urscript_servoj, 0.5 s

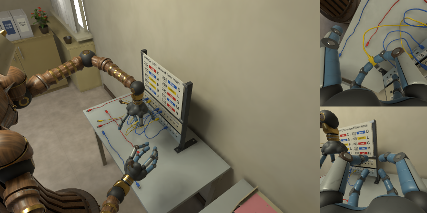R joints 82 85 -126 132 101 43 101, 651 -239 1114, 84 50 19, 46 -49 -74, 49, tips 0 -34 179, 35 0 179, 0 34 179, -35 0 179. L joints 28 98 -96 96 99 -86 -21, 679 54 1031, -5 3 -100, -3 100 4, 9, tips 0 14 162, 117 0 177, 0 -15 162, -116 0 177. Torso joints 323. Base. Camera 374 -921 2049, 33 68 -65, 91 -42 2
servoj([1.4233, 1.4893, -2.2008, 2.2970, 1.7654, 0.7478, 1.7673]) # right
rq_move(191) # right
set_thumb([0.000, -0.034, 0.179]) # right
set_index([0.035, 0.000, 0.179]) # right
set_middle([0.000, 0.034, 0.179]) # right
set_ring([-0.035, 0.000, 0.179]) # right
servoj([0.4809, 1.7121, -1.6760, 1.6710, 1.7329, -1.5020, -0.3685]) # left
rq_move(243) # left
set_thumb([0.000, 0.014, 0.162]) # left
set_index([0.117, 0.000, 0.177]) # left
set_middle([0.000, -0.015, 0.162]) # left
set_ring([-0.116, 0.000, 0.177]) # left
set_torso([0.323])
set_base([0.000, 0.000, 0.0000])

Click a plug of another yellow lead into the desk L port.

servoj([1.2362, 1.2751, -2.3192, 2.2943, 1.7503, 0.8479, 1.5023]) # right
servoj([0.4856, 1.8223, -1.7615, 1.8046, 1.5180, -1.4521, 0.3586]) # left
rq_move(255) # left
set_thumb([0.000, 0.004, 0.155]) # left
set_middle([0.000, -0.001, 0.152]) # left
set_ring([-0.115, 0.000, 0.178]) # left
set_base([0.000, 0.000, -0.0001])
